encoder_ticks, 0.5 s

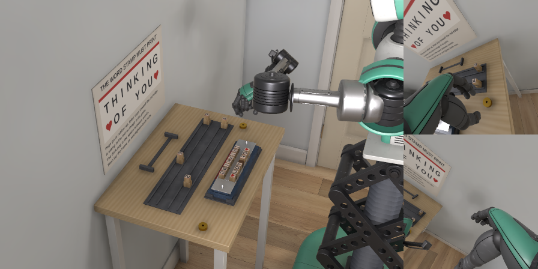R joints -2 138 40 109 118 -67 47, 441 -179 1278, 0 0 -100, 100 0 0, 96, tips 15 -12 123, 21 106 124, 4 106 125, -13 107 122, -28 104 102. L joints 95 16 -104 104 52 -95 119, 464 -6 916, 2 2 -100, -88 -47 -2, 34, tips 15 -22 125, 23 -71 126, 6 -72 125, -10 -40 66, -22 -39 60. Torso joints 279. Base. Camera 45 1426 1939, 30 -74 -60, -92 -38 0
2029,3621,2504,3292,3392,1283,2582,96,15,-12,123,21,106,124,4,106,125,-13,107,122,-28,104,102,3124,2228,863,3229,2644,968,3401,34,15,-22,125,23,-71,126,6,-72,125,-10,-40,66,-22,-39,60,279,0,0,2048

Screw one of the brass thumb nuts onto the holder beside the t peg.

2028,3620,2504,3291,3393,1283,2581,96,15,-12,123,21,106,124,4,106,125,-13,107,122,-28,104,102,3058,2141,854,3073,2651,925,3506,34,15,-22,124,23,-71,125,6,-72,125,-10,-40,66,-21,-39,60,278,0,0,2048
